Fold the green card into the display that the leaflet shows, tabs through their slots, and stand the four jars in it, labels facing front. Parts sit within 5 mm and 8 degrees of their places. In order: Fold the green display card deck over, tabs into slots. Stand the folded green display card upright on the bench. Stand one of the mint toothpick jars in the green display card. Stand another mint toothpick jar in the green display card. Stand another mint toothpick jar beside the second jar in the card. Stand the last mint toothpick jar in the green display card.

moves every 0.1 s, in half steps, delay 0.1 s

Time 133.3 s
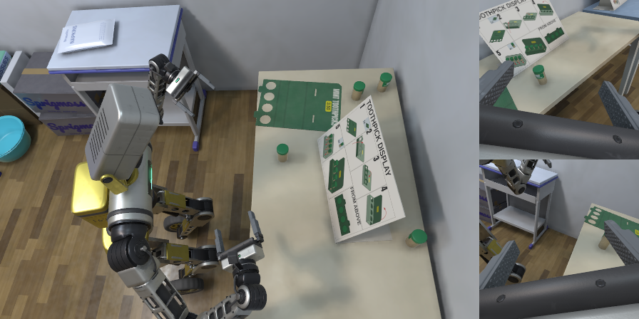C562 R471733322477520595586459530110e433770251 L445729429572526436431538438110e375780459

hold
B500500503
B500500512
B500500525
R500500502 B500500537
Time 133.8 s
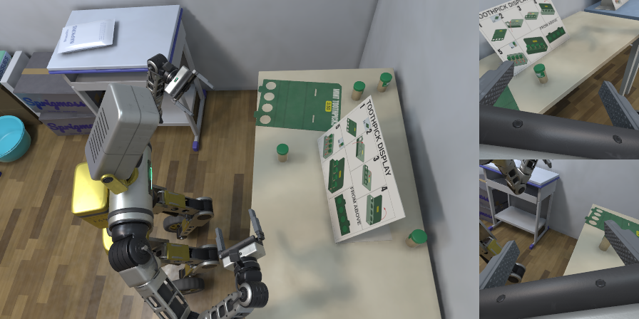C562 R472733326474520594585459533110e436770253 L442729431574526438433538436110e372780458

L498500502 B500500548
B500500558
B500500566
B500500571
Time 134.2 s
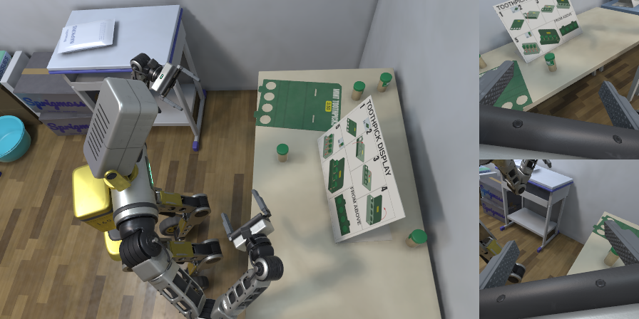C562 R475733342458520589578459546110e452770264 L428728441583526452445538426110e354780456

R500500502 B500500575
B500500578
B500500578
B500500575
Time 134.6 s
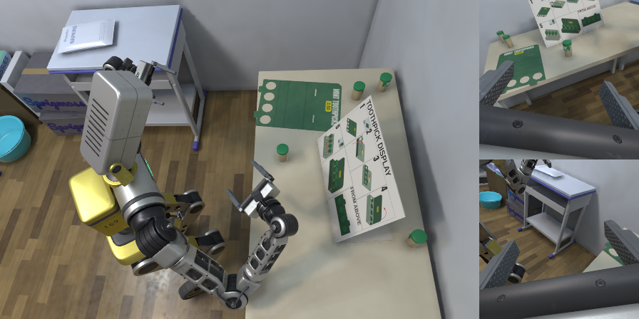C562 R475733364439520577566459563110e471770283 L406729450592526472463538415110e331780447

L500500500 B500500570
B500500564
B500500557
R502500498 B500500548
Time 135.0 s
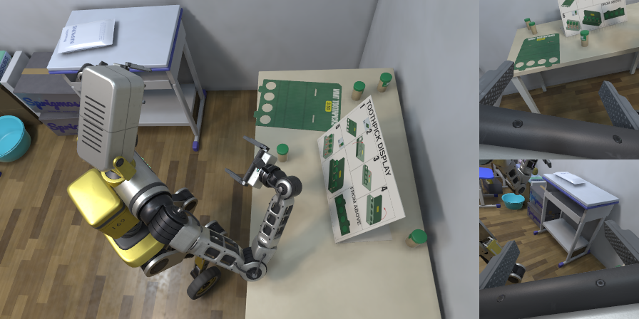C562 R470733384424520562551459576110e482770303 L385729453596526492482538409110e314780436

B500500536
L502500500 B500500524
B500500512
R500500498 L502500500 B506500503
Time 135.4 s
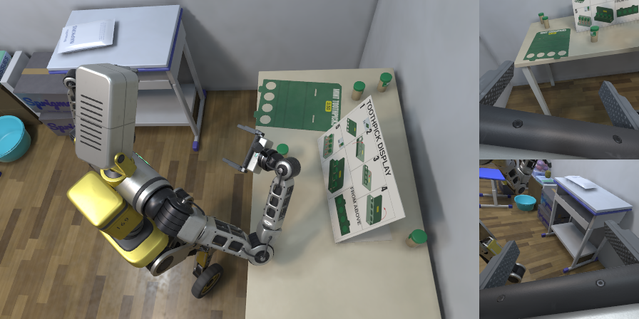C562 R468733390420520557546459579110e486770311 L378729454597526498488538408110e307780430

B518500499
B534500499
B547500500
B554500500
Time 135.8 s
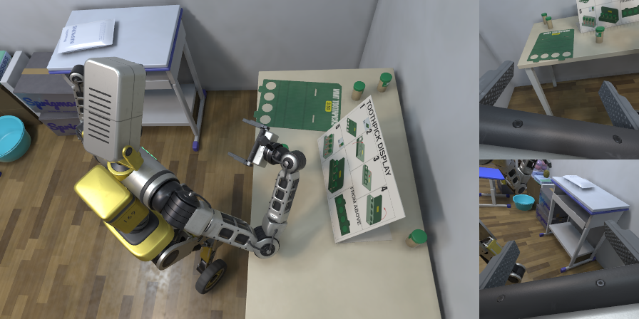C562 R477733399421520557546459578110e494770320 L387728463597526498488538408110e316780440

B554500500
B548500500
B537500501
B521500500
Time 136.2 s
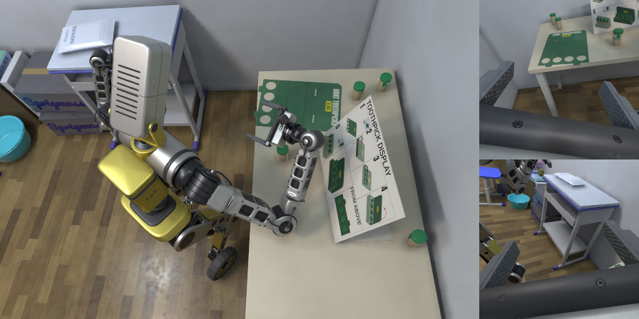C562 R491733415421520557546459579110e508770336 L401729479596526498488538408110e330780456

B506500498
B499500491
B498500480
L502500500 B499500467
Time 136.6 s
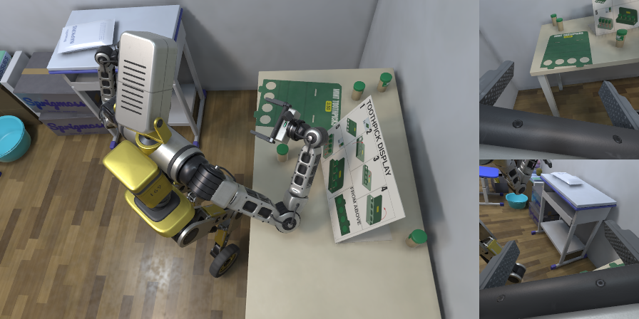C562 R492733413422520559548459577110e508770334 L405728480596526495485538409110e333780459

R502500498 B500500457
L502500498 B501500447
B501500439
B500500432
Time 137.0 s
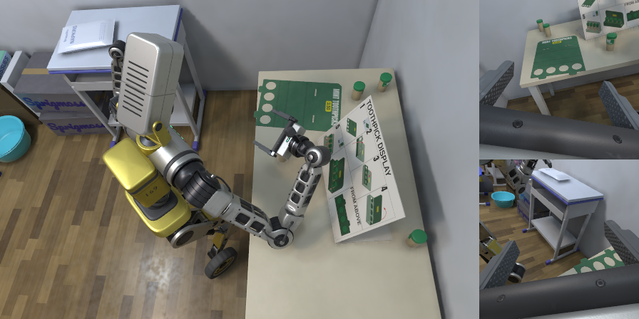C562 R497733399432520571559459569110e500770318 L421729478595526481471538412110e346780469

L500500500 B500500427
B500500423
B500500422
B500500422
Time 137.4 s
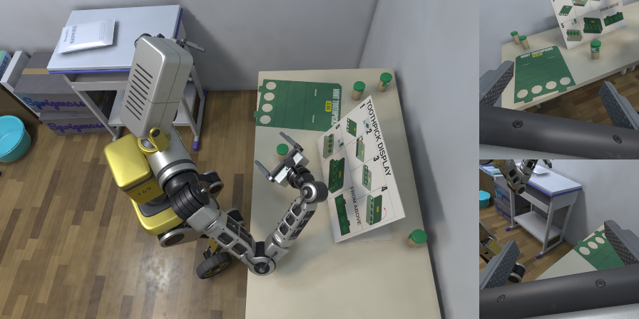C562 R499733377450520584574459554110e484770297 L443729471588526460452538421110e368780479

B500500423
B500500426
B500500432
B500500439
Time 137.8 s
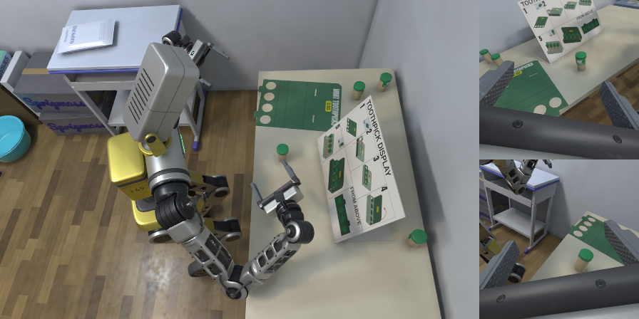C562 R496733355470520593584459536110e464770281 L462729460577526441436538433110e390780484

B500500446
B500500455
B500500466
B500500478
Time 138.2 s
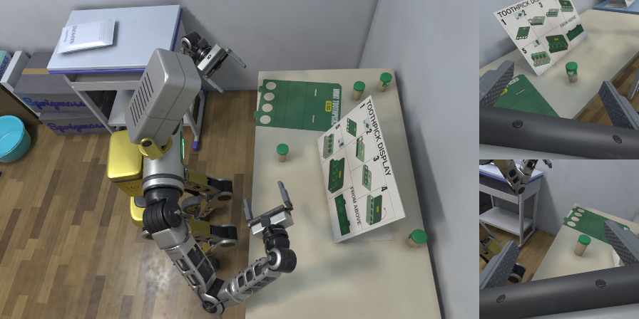C562 R492733343483520596588459524110e450770274 L473729451568526431427538443110e405780485

L498500502 B500500489
R500500502
hold
hold
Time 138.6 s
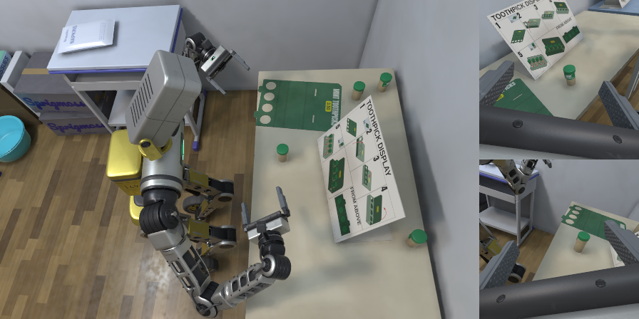C562 R491733341485520597588459523110e448770273 L474729450567526430426538444110e407780485

hold
L540498499500494506500
L582494497497488510500
L604492497497486512500
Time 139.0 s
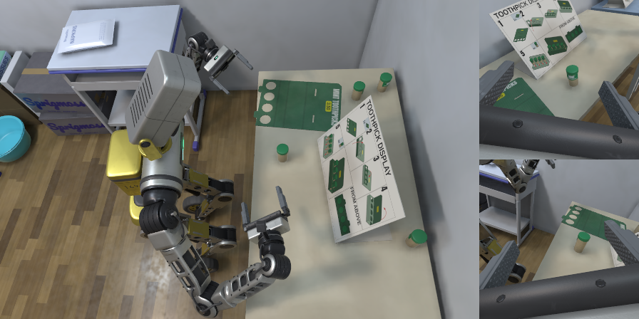C562 R491733341485520597588459523110e448770273 L485728449569529433428534440110e410775489

L606492497497484514500
L609492495497484514500
L609492495497484512500
L602492496497484512500
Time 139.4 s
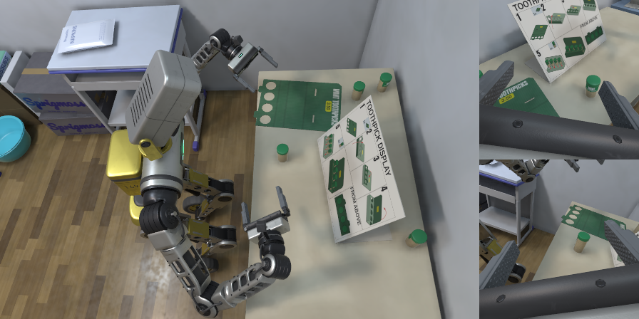C562 R491733341485520597588459523110e448770273 L505727448572534439431526433110e419759501

L596494498497484512500e555430524
L592494500495484510500e574464499
L592492500495486510500e587490479
L594492498497486510500e596496468
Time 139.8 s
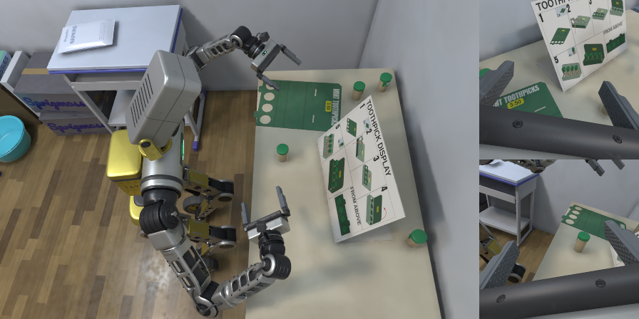C562 R491733341485520597588459523110e448770273 L526725448575539446436519425110e434749502

L601492494497486512500
L605494495497484514500
L607492495497484514500
L607492495497484512500
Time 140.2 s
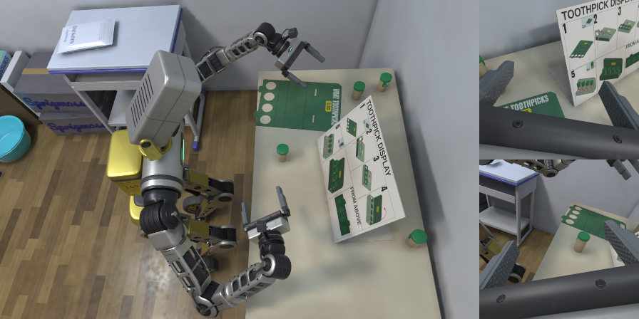C562 R491733341485520597588459523110e448770273 L550724448576547454444510418110e454746492

L607492493497484512500
L607492493497484514500
L609490495497484514500
L602492496497484512500
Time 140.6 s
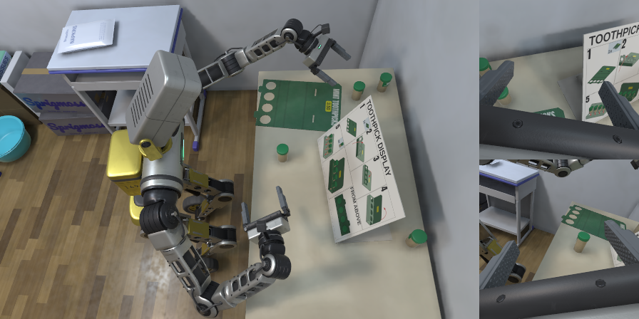C562 R491733341485520597588459523110e448770273 L571723447575553461452504413110e472736478

L588494496499486510500
L576492495499488508500
L550494495500492504500
L522498497500496502500
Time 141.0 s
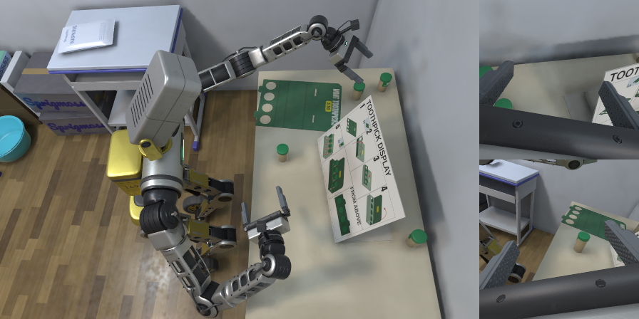C562 R491733341485520597588459523110e448770273 L586722446575557466458500409110e481722464

hold
L500498500
hold
R500500502500500500494 L500500500
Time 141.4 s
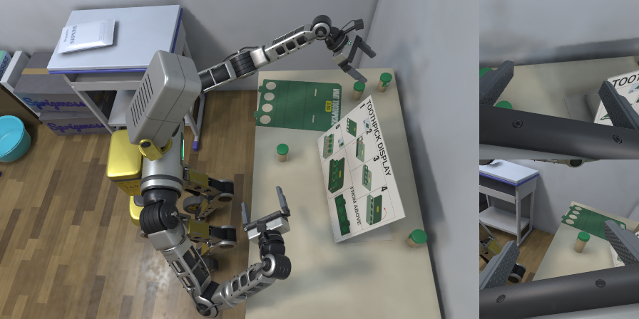C562 R491733341485520597588459523110e448770273 L587721446575558467459500409110e481722463

R494514524503500492500 L485522509500496500500
R486534557503502480492 L465552520500494500500
R483548581504502472500 L448576531500492500500
R480550589506502470495 L440582530500490500500e446590567
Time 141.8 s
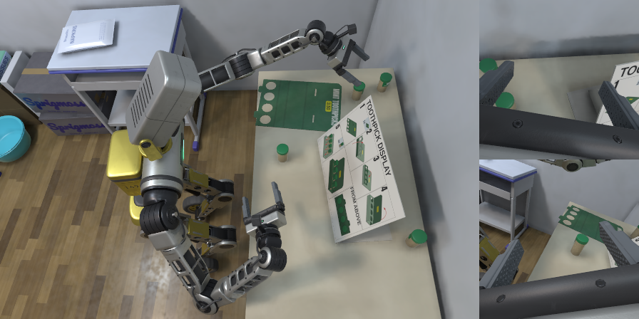C562 R489739352488520597583448521098e445776278 L580731450576558470463500407110e475734473

R480552589508502470500 L438584530500490500500e438582560
R478552589506504470495 L438586532498490500500e430574556
R478552589506504470500 L438588534498490500500
R480552589506502468496 L438586532500490500500
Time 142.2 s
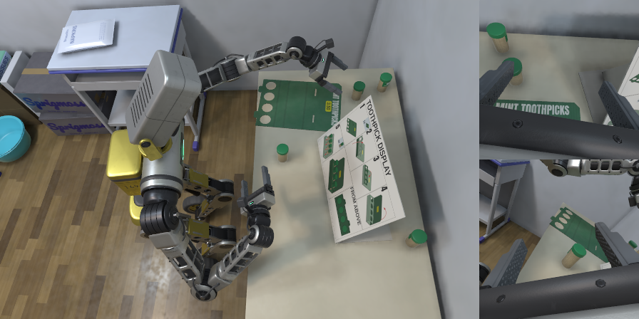C562 R484750371494517598569430516088e439786288 L567749457579557476471500404110e461750485

R480552589506502468500 L438584532500490500500
R480552589506504470497 L438586532500490502500
R480552589506504470500 L440586534500490502500
R480552589504502468500 L442586532500490500500
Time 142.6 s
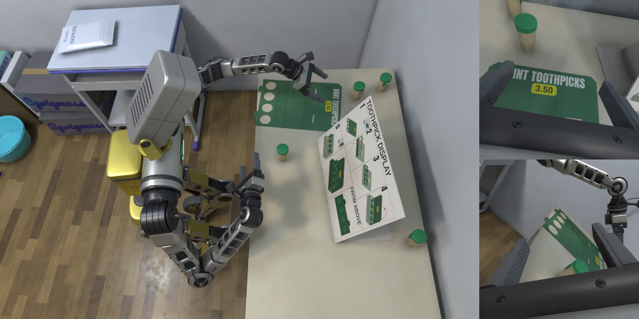C562 R480761390499512599551415511081e431793299 L553768464580557483479500402110e443757494

R480552589504502468500e462522558 L460582524500492500500
R478554589506502470496e460520558 L489578509
R478556587506504470500e465516554 L512570501500498500500
R480554587504504470500e471512550 L520562497
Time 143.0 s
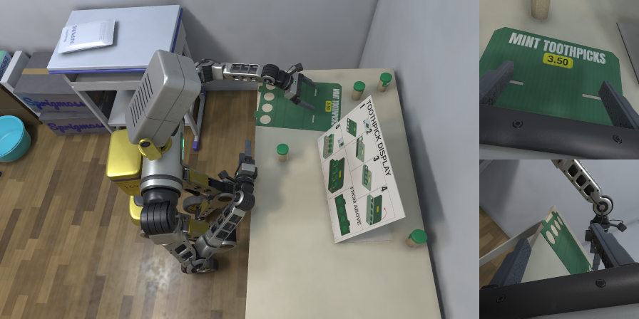C562 R475772410503507600530405506077e424798311 L550784467581557486482500402110e436762494

R480552589504502470500e477506551 L516540497
R478554591506502470500e498502534
R478554587506502470500e527500514
R481550579504502472500e548498505
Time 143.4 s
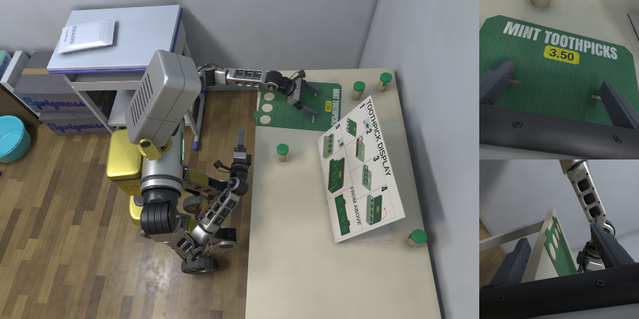C562 R470783429506502600508400501077e423798319 L552789466581557486483500402110e438764492

R489536553501502482500e540496503 L500500500
R497518522e520496499
hold
hold
